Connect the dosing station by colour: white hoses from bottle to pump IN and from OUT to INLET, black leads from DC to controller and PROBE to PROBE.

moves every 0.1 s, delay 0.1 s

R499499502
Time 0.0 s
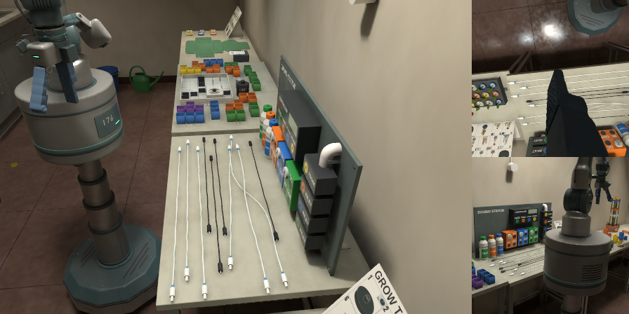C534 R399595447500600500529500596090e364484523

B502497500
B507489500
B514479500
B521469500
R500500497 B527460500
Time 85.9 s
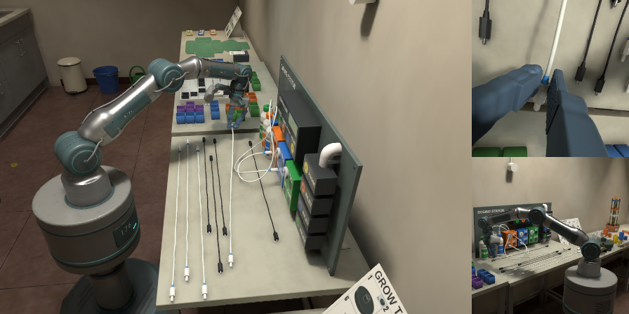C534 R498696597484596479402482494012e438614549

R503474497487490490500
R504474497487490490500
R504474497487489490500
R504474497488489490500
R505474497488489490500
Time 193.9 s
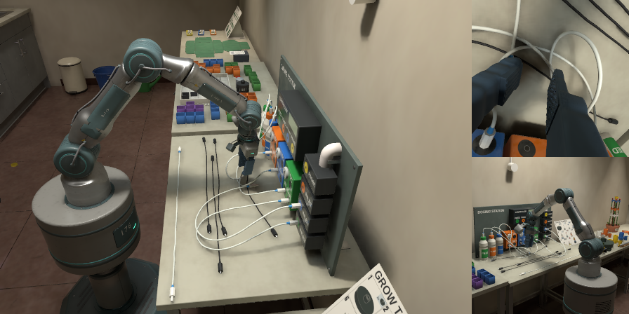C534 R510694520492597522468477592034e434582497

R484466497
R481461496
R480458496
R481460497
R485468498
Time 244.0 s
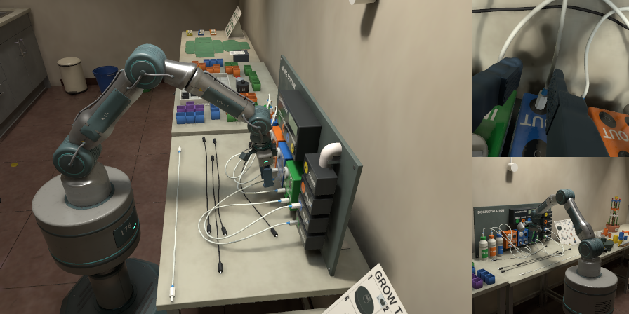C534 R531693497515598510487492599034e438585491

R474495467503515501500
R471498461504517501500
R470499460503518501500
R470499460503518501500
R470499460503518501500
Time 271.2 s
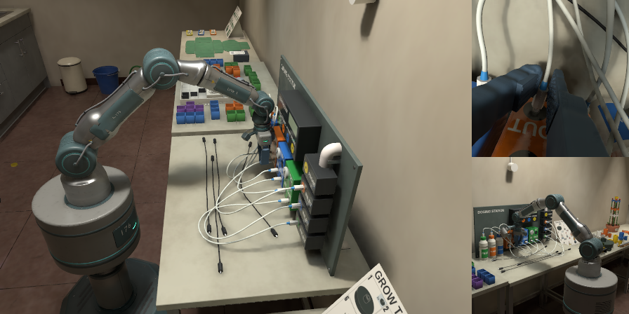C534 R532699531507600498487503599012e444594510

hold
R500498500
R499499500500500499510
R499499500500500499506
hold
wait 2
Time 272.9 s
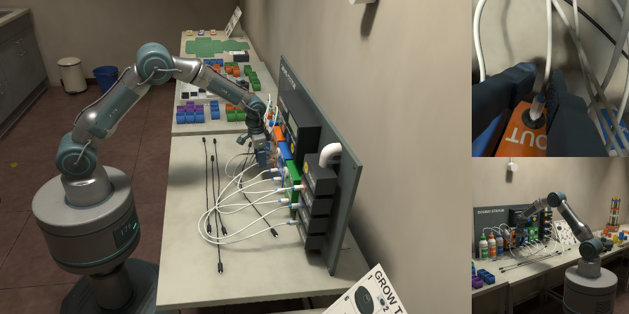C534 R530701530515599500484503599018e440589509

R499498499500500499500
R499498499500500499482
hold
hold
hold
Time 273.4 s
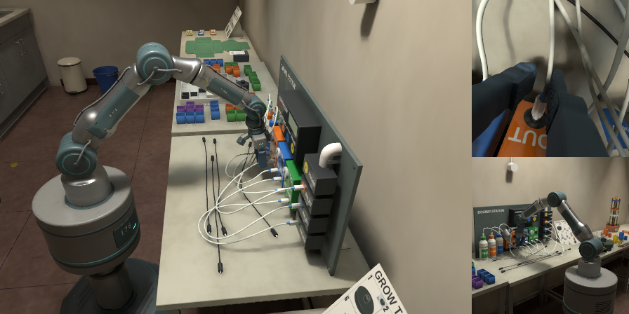C534 R530701529516599500484503599016e439589508

hold
hold
hold
R502497499
R506496500
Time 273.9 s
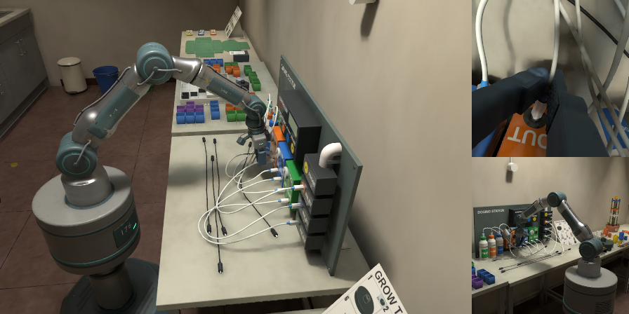C534 R530701530516599500483503599004e440589508

R510495501
R513496501
R516496501
R517496502
R515496501
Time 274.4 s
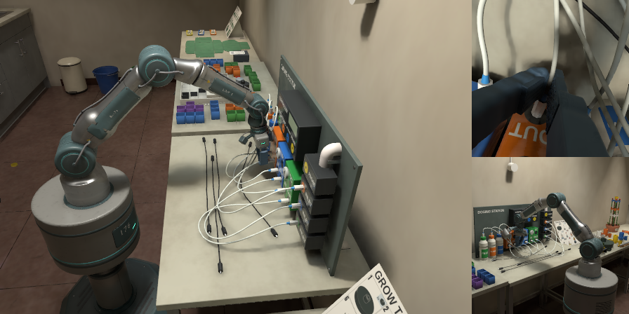C534 R532700530514599500484503599004e442591509

R514496501
R510497501
R506498500
R502499499
R499499499
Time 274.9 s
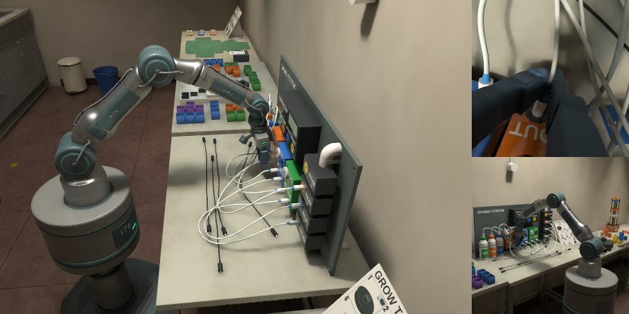C534 R532700530515599500484503599004e442591509

R498499499
hold
hold
R498499499500500500513
hold
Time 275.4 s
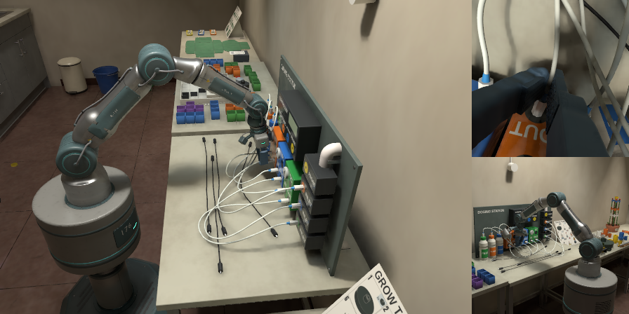C534 R532700530516599500483503599004e440590509

hold
hold
R497493498
R494484499
R490479500500499500515
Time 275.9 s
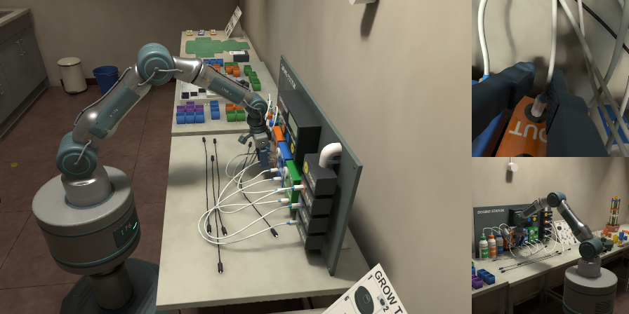C534 R531699530516599500483503599019e440589509

R486479503500497501500
R480485508500492502500
R474493513499487504500
R470498516499483505500
R469499518499482505500
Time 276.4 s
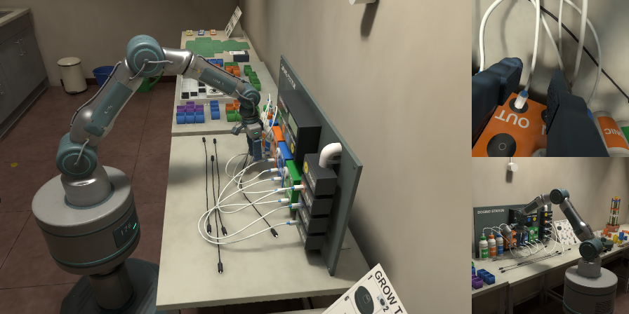C534 R521692534512599501469503595034e433583509

R469498518499482505500
R469499518499482506500
R470499519500482506500
R470499520500482505500
R471499520500482505500
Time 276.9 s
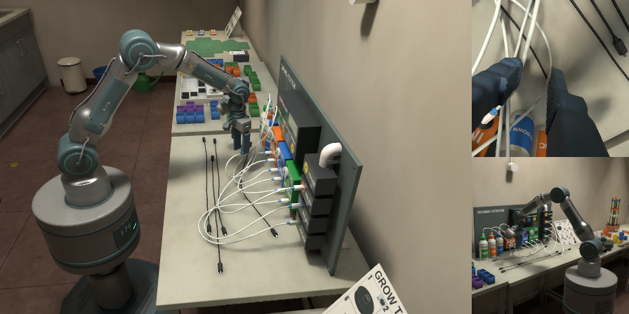C534 R505692545501600502438499578034e428580513

R472499521500482506500
R474499522501482506500
R474499523501482505500
R474499524501482505500
R475499524501482506500
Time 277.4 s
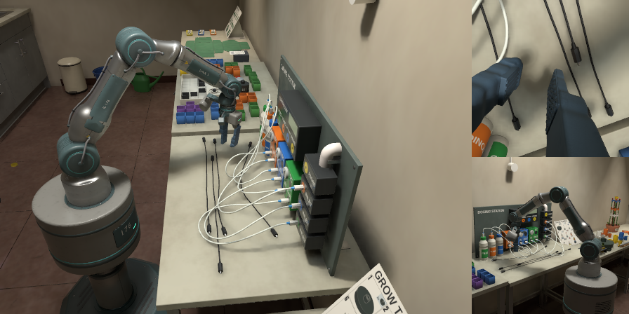C534 R491692558491600501415492552034e424579518

R476500524501483506500
R477500525501483505500
R477499526502482505500
R478499526502482506500
R480499526502482506500
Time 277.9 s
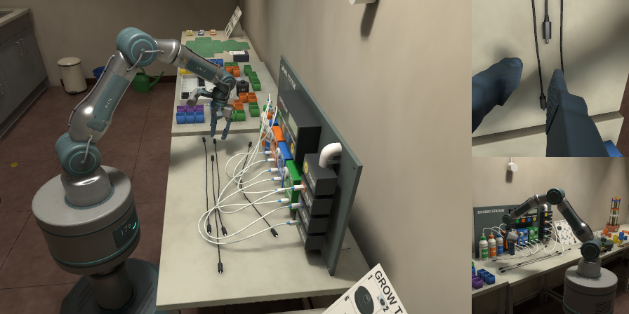C534 R479692573481598499404482520034e423582526

R481499528502483506500
R481501527503483506500
R482505524503484505500
R484510520502487504500
R486515517501492503500
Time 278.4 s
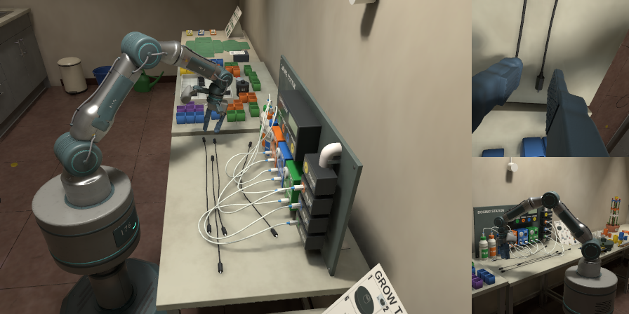C534 R470694588472596495405472488034e424587535

R489519511501496502500
R492519505
R495514501
hold
hold
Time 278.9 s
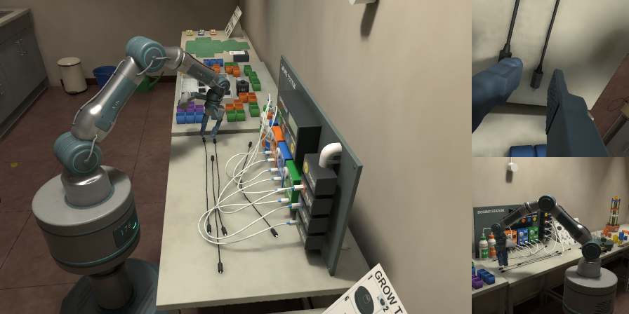C534 R466704592470595494406470483034e425592541

hold
R504504498500501499466
R509510496
R513514494
R514514494
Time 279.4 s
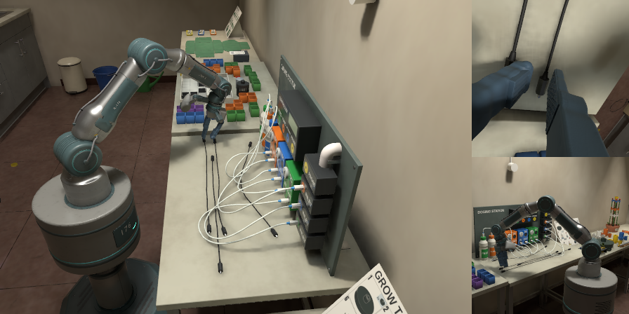C534 R469707591471595495406470483010e427594541

R509513496
R504511497500501500500
R499509498
R498507499
R501504500
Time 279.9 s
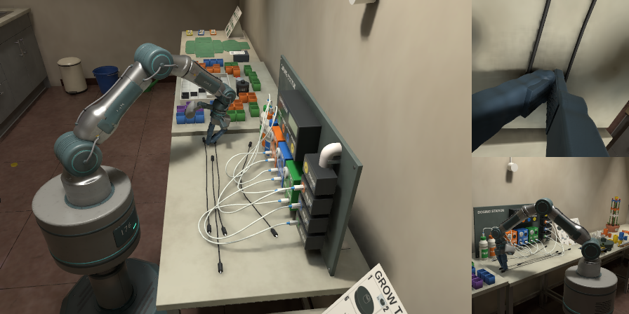C534 R473714590470595495406470484000e431599542

R507500501
R511500502
R511500502
R506499501
R502496500500500499518
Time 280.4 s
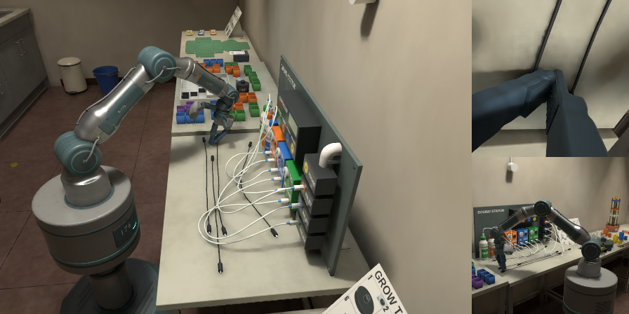C534 R477714590470595495406470484000e433601542

R496487501
R490479503
R482484507
R476495511
R475501512
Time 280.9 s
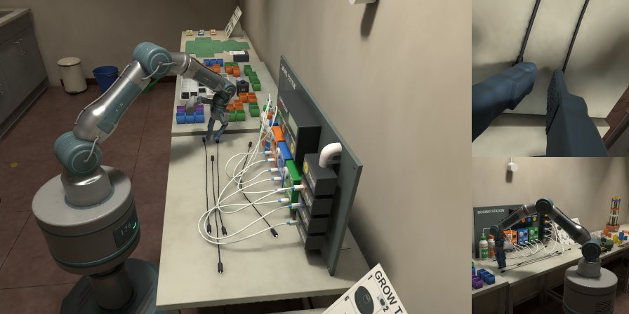C534 R472709593471596495406470484018e430597542

R478503510
R486506506
R493509501
R496510499
R497508498
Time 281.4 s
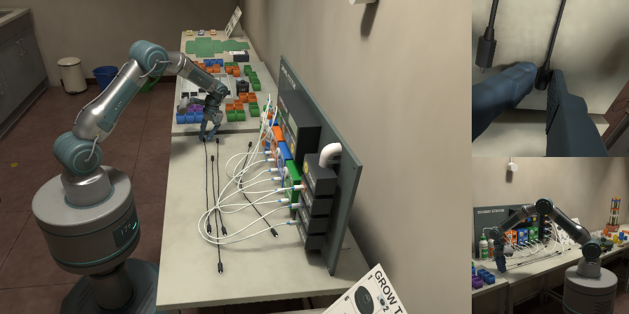C534 R464713597471595495406470484018e426597545

R498504494
R500501489
R501501486500500501500
R501501486
R499501489
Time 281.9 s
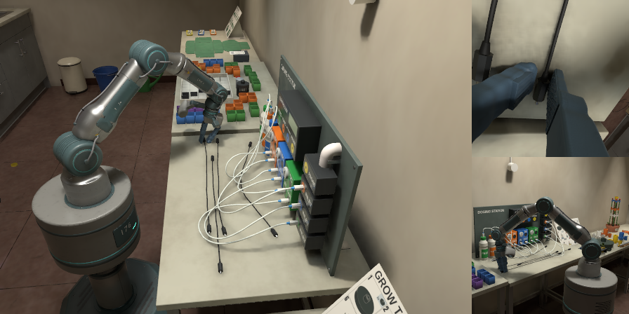C534 R465714594471596496406471484018e427596544

hold
hold
hold
R499502497
R499504496499500500482
hold
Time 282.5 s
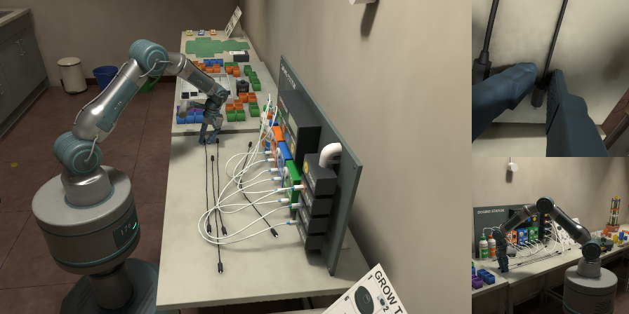C534 R465714592471596495406470484017e427595543

hold
R498503497500500501500
hold
hold
R498501497
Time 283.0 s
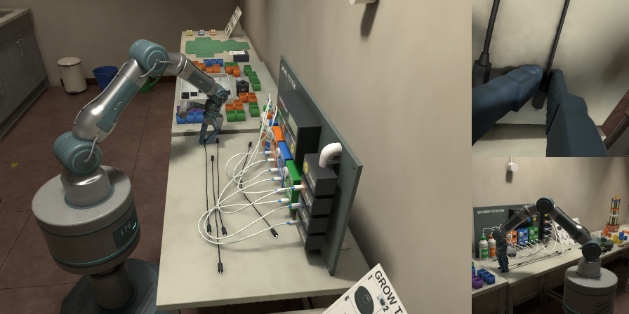C534 R465714592471595495406470483011e427596543

R498493497
R498484497
R499478499
R499480499
R499488499
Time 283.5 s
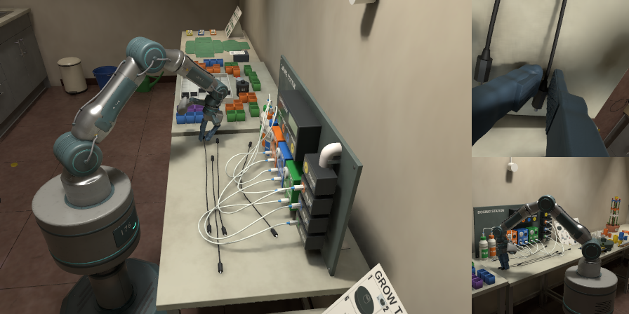C534 R465708591471595495406470483011e425593541

R499495500
hold
hold
hold
R495491506500503498500
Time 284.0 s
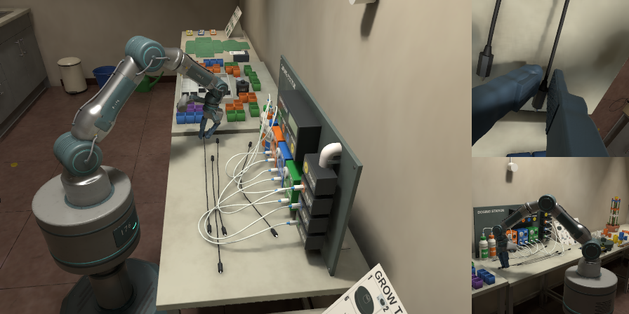C534 R465706591470595495406470483011e425592541

R490481513499506497500
R486471520499508495500
R485464523500510494500
R485456522500512494500
R485452519500513494500
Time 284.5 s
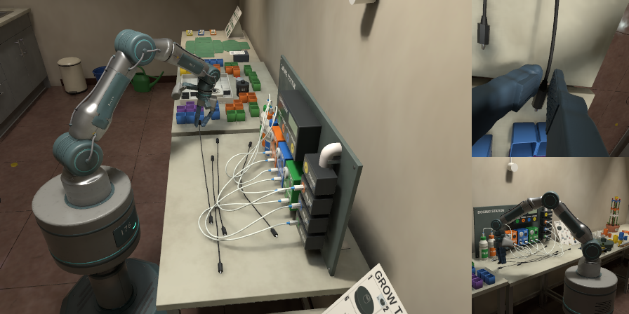C534 R459693601478598497402478498011e417586540

R486450516501513494500
R488448513501514494500
R491446509501514494500
R491446506502514494500
R493446504503514495500
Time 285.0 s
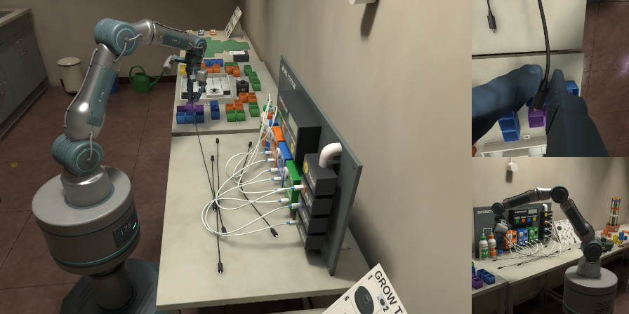C534 R453662609491600503404491526011e403575533

R493446503503515495500
R494445502503515495500
R494445502504515495500
R493445502504515496500
R493445502505515496500
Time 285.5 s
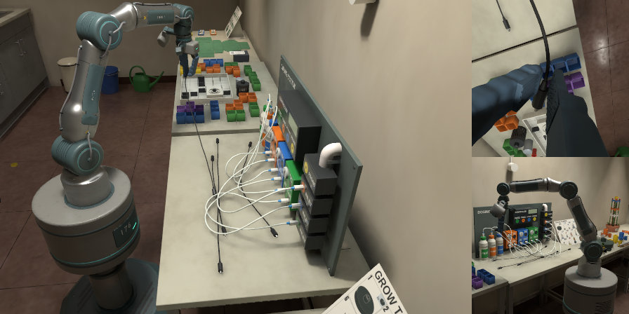C534 R450632611503599511415496553011e394569525

R494446501505516497500
R494446500506516497500
R497446498507516497500
R500447491507515497500
R508457478505514498500
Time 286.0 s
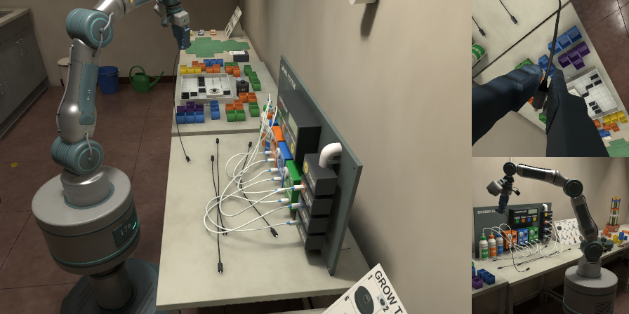C534 R449606611512597519432494573011e391566522

R516470466502512498500
R522491459499510498500
R524508455497508497500
R525519456496507497500
R524523457496507497500
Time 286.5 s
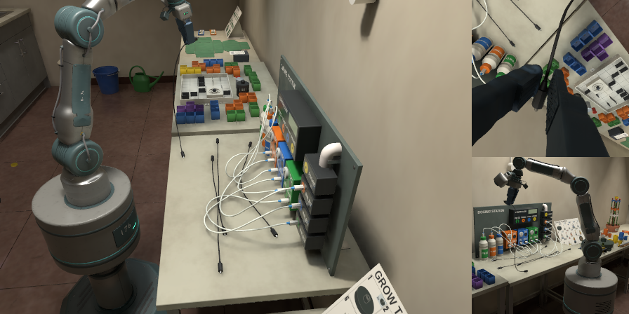C534 R459599590520597517448496585011e387563511

R524525458495507497500
R524525458495507497500
R524525458495507498500
R524525458495507498500
R524525459494506498500
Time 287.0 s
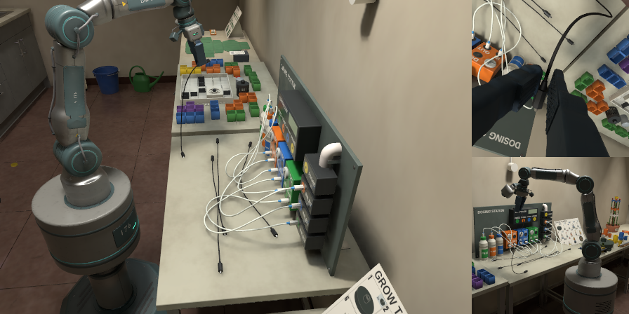C534 R472614567525597506460505591011e384561502

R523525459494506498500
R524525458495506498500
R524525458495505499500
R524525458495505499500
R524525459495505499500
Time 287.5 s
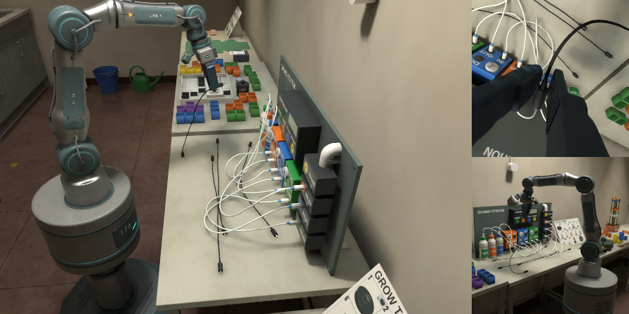C534 R486628544526596494470514594011e386561500

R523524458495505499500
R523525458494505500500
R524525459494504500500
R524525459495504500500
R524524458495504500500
